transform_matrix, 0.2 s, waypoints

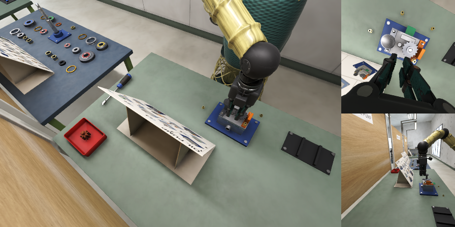R 749 20 156, 0 0 -100, 10 100 0, 18. Base. Camera 1121 -19 674, -44 -29 -85, -43 90 -8
matrix: -0.995 0.098 -0.004 0.749 0.098 0.995 0.004 0.020 0.004 0.004 -1.000 0.156; gripper: 0.018
base: 0.000 0.000 0.000

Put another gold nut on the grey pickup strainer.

matrix: -1.000 0.028 -0.006 0.732 0.028 1.000 -0.004 -0.025 0.005 -0.004 -1.000 0.163
